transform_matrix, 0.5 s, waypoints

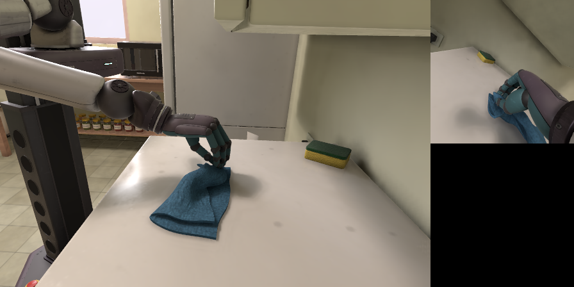R 590 -21 885, 44 21 -87, 79 38 49, 2, tips 16 36 124, 21 54 126, 4 53 126, -13 47 121, -27 49 109. Camera 814 -469 1135, -42 82 -39, 88 47 3
matrix: -0.436 0.786 0.438 0.590 0.900 0.384 0.208 -0.021 -0.005 0.485 -0.874 0.885; gripper: 0.002; thumb: 0.016 0.036 0.124; index: 0.021 0.054 0.126; middle: 0.004 0.053 0.126; ring: -0.013 0.047 0.121; little: -0.027 0.049 0.109

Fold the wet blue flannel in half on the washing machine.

matrix: -0.436 0.784 0.442 0.588 0.900 0.381 0.211 -0.021 -0.003 0.490 -0.872 0.884; gripper: 0.000; thumb: 0.017 0.052 0.118; index: 0.020 0.044 0.122; middle: 0.004 0.047 0.123
